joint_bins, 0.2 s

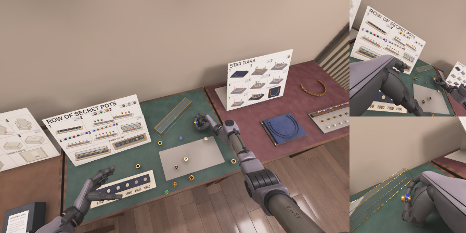R joints 23 15 45 93 -35 -21, 609 -264 30, 33 80 -50, 92 -39 -1, 9, tips 15 29 108, 22 61 110, 5 45 62, -12 43 56, -28 40 50. L joints -26 23 135 51 -51 51, 368 170 236, 9 -90 -43, -95 -20 22, 96, tips 15 12 123, 26 -105 124, 5 -106 125, -16 -106 122, -40 -102 103. Torso joints 581. Base. Head -17 60. Camera 223 -20 877, 47 -15 -87, -30 -96 0

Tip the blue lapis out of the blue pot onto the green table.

135 130 109 155 121 104 0 128 128 128 128 128 128 128 128 128 128 128 128 128 128 128 127 128 128 128 128 128 255 128 128 128 128 128 128 128 128 128 128 128 128 128 128 128 128 128 128 128 128 128
